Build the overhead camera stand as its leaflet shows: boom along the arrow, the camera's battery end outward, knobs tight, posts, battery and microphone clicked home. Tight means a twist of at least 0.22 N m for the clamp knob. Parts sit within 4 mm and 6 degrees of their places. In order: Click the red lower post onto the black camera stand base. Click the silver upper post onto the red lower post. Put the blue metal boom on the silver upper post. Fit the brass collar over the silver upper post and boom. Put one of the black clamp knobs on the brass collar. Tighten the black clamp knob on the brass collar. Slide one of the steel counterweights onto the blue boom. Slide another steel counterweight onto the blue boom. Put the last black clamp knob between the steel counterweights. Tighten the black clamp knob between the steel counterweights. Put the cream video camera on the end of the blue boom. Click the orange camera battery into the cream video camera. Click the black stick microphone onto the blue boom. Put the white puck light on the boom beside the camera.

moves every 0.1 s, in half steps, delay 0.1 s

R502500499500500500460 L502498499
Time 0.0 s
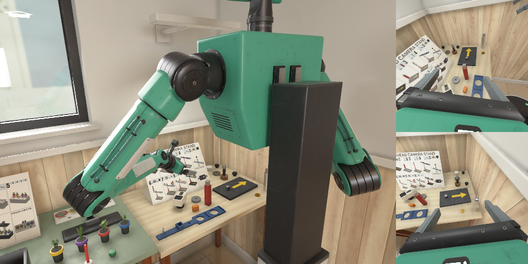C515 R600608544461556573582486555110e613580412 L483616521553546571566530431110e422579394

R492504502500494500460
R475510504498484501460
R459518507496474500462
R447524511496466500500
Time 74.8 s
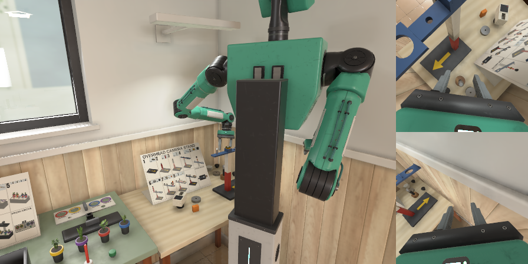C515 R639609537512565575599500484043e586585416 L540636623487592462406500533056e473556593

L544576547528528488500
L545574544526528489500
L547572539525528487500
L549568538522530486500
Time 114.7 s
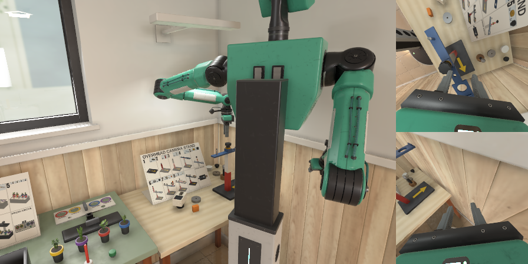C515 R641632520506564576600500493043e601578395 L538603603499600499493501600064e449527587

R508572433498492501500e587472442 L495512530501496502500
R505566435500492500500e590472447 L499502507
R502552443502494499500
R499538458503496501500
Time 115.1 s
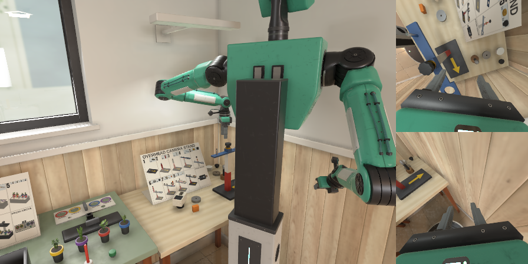C515 R643645508502565576600500498043e615573386 L537606609498600499491501600078e450528587

R498520479
hold
hold
L501498497
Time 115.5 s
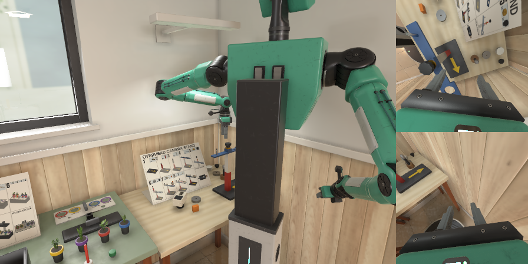C515 R643651503500564577600500500043e624571382 L537606609498600499491501600078e450528587

hold
hold
hold
R502500499
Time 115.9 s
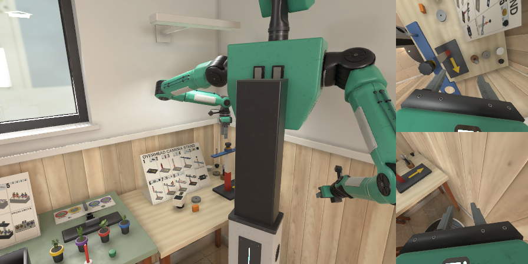C515 R643651503500564577600500500043e623571382 L537606609498600499491501600078e450529587

hold
hold
hold
B504498499
B516493496
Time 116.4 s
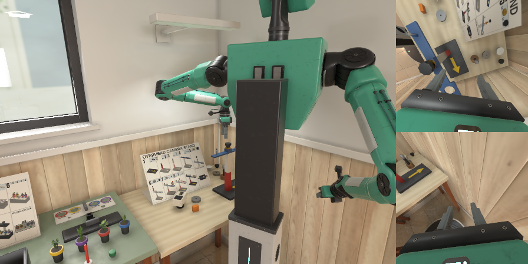C515 R643651503500564577600500500043e624571383 L537606609498600499491501600078e451529588

B529487493
B538483491
B539482491
B531486493
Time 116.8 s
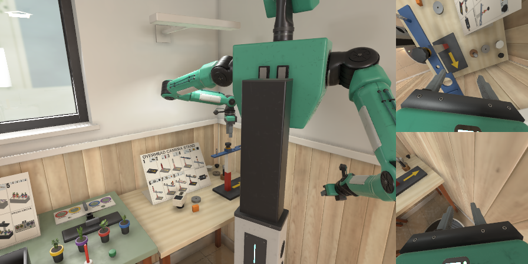C515 R653650508502564577600500498043e632571388 L548606616499600499493501600078e462529596

B516493496
hold
R483494489501500497500
hold
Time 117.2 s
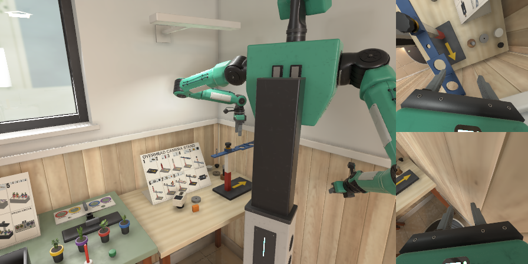C515 R663651513502564577600501496043e638570392 L560606622498600499494501600078e471528602

hold
R513502507
hold
hold
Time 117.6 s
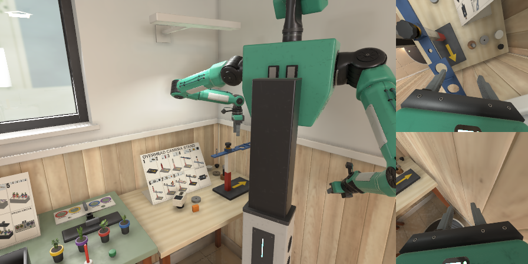C515 R662651512503564577600500496043e638571392 L559606622498600499494501600078e471529603

hold
hold
L488518513500492504500
L479544533500482509500
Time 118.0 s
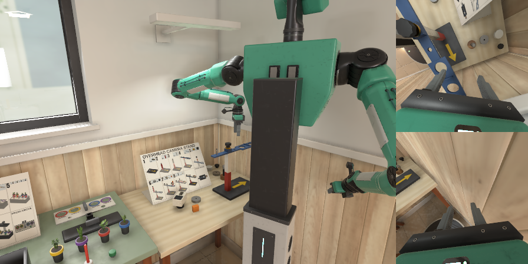C515 R661650512503564577600500496043e637571392 L558606622498600499494501600078e471529603

L472566546498474510500
L468580552498472510500
L471588553501472506500
L477592552503476501500
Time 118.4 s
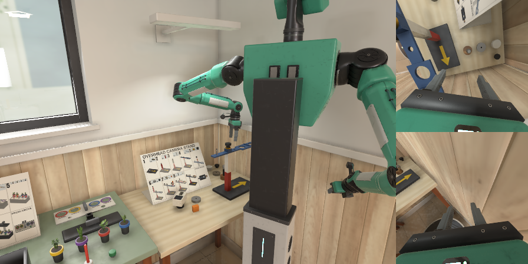C515 R661651512503564577600500496043e637571392 L552622632491600496475501597078e475537603

L482596549503480496500
L486596548504482494500
L483596547505482493500
L479596547505482493500
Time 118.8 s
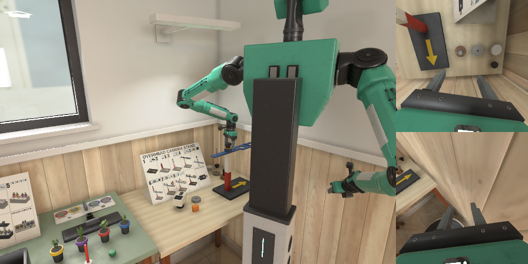C515 R661651512503564577600500496043e637571392 L548643643494600496460501592078e480548602

L475594544506484495500
L473594543504484495500
L469594540504484495500
L467590537505484497500
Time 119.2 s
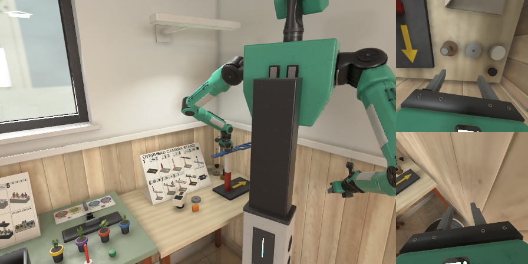C515 R661651512503564577600500496043e637571392 L543662652498600498450501587078e486556601

L469574523504488498500
L475552508504494498500
L484526499
hold
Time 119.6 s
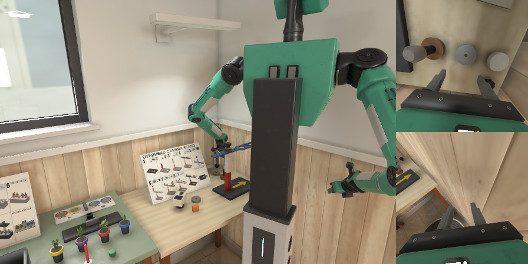C515 R661651512503564577600500496043e637571392 L536680657500600499442500582078e494565599

hold
hold
hold
hold
L502496499
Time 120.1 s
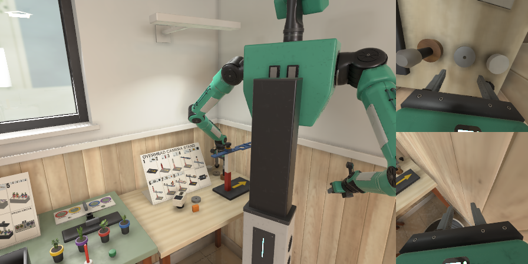C515 R661651512503564577600500496043e637571392 L536680657500600500443500582078e494565599

L503496501
hold
hold
hold
L487516488
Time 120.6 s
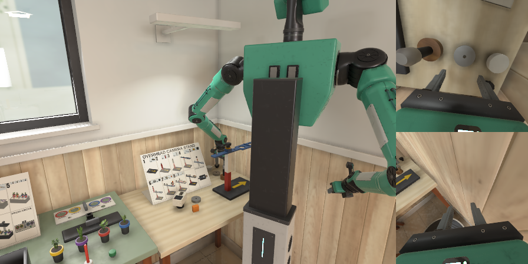C515 R661651512503564577600500496043e637571392 L536680658500600500443500582078e494565599

L476536479
L468544472e502512490
L468538476500498500500
L476526483
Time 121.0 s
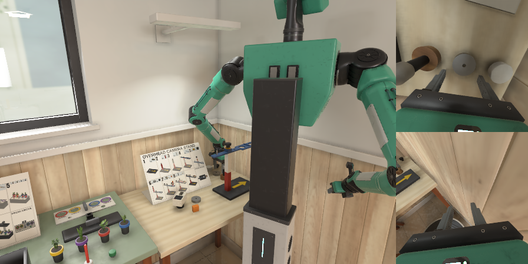C515 R661651512503564577600500496043e637571392 L531688654500600500442500582078e495568597

L486514487
L494506492
hold
hold
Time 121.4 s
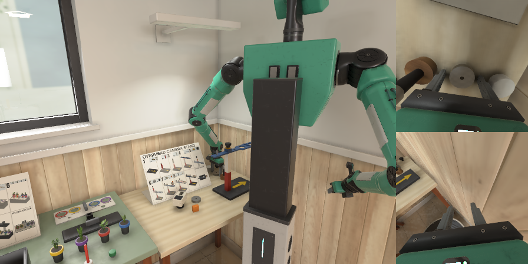C515 R661651512503564577600500496043e637571392 L528691652500600500442500581078e495569596

L502496499500500500460
L501496497500500500460
L501498497502500499460
L501498497500500500460
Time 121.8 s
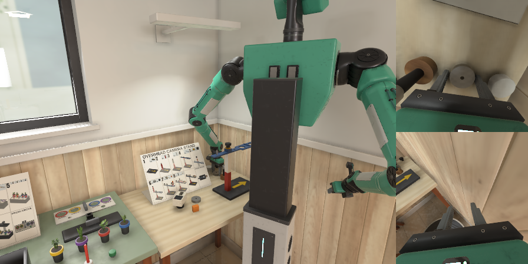C515 R661651512503564577600500496043e637571392 L529691652500600500442500581057e495569596

L501498497500500500490
L499498498500500500490
L499498498500500500490
hold
hold
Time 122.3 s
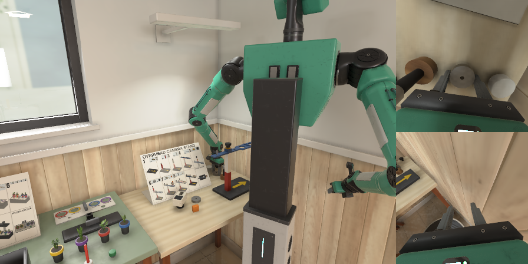C515 R661651512503564577600500496043e637571392 L528691652500600500442500581057e495569596

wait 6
L513480507
L530458514
L547432508502502499500
L553414489500506500500
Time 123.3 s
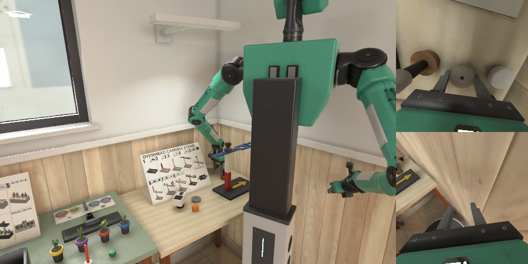C515 R661651512503564577600500496043e637571392 L534683654500600500442500582057e492566598

L553408473500508500500
L553410464500508500500
L551412458500508500500
L550414457500508500500
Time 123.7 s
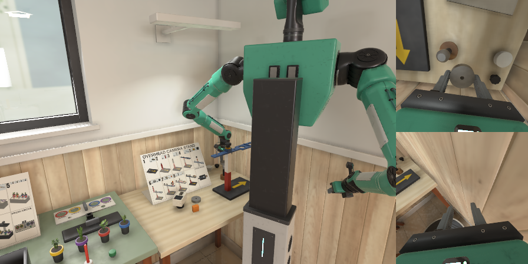C515 R661651512503564577600500496043e638571392 L545664647500600500447499585057e484556599

L551414454499508498500
L551414454497508499500
L550414452498508501500
L549418455500508500500
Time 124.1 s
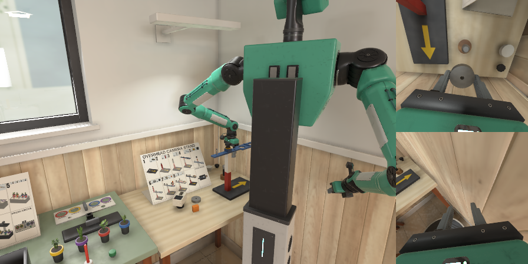C515 R661651512503564577600500496043e637571392 L556646638500600500452500588057e480550600

L541430461500508500500
L531446468500506500500
L518468482
L505488493
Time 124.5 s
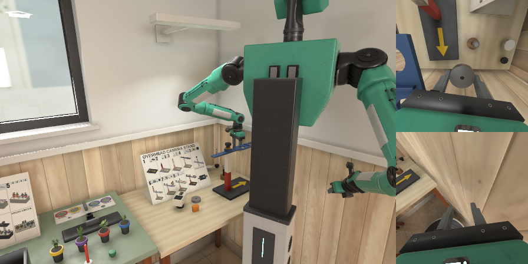C515 R661651512503564577600500496043e637571392 L562635632500600501456499590057e480548602

hold
hold
hold
B499501504
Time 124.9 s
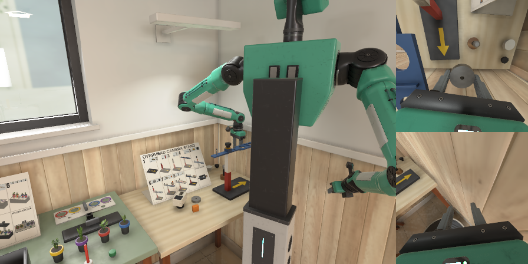C515 R661651512503564577600500496043e637571392 L562635632500600500456500590057e480548602

B495503512
B491504522
B488506530
B485508538
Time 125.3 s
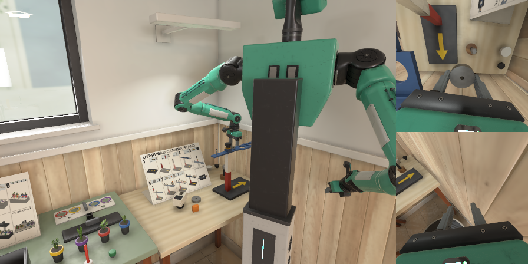C515 R657651515498564577600500502043e640571394 L550635628500600500451500587057e470547593

B481510546
B477511554
B475512560
B473513566
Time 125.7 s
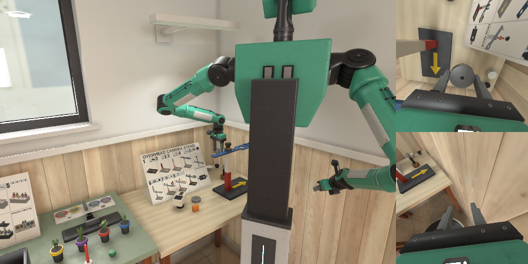C515 R642651521486564575598500518043e645571398 L519635616500600500438500578057e445547568

B471514571
B468514575
B467515578
B466515581
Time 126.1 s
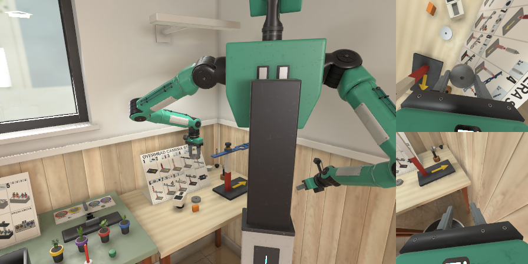C515 R624651524472564571593500537043e649571404 L485635594500600500424500565057e425547539

B466515582
B466515583
B466516581
B467515580
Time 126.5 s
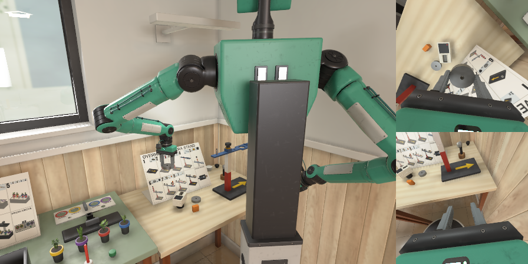C515 R600651524455564562581500559043e654571413 L448635557500600500410500544057e404547489

B468515577
B470514573
B471513568
B474512564
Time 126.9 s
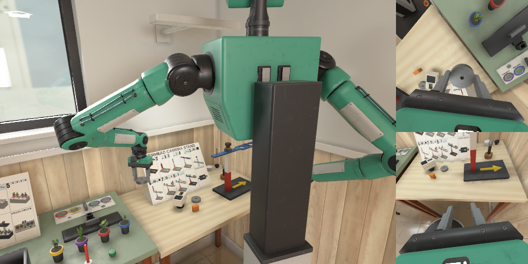C515 R576651517441564549564500577043e657571425 L421635511500600500402500520057e395548428

B477512558
B479510550
L503496501 B482509542
B486507535
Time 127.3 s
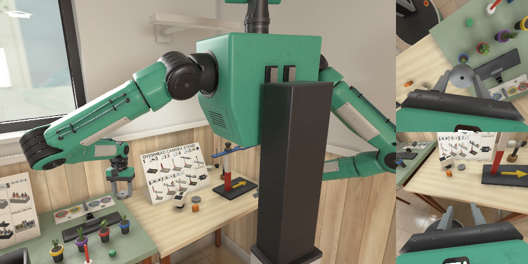C515 R564651511435564540552500585043e657571430 L411635483500600500400500506057e397548400

B490505527
B493504517
B496502508
hold
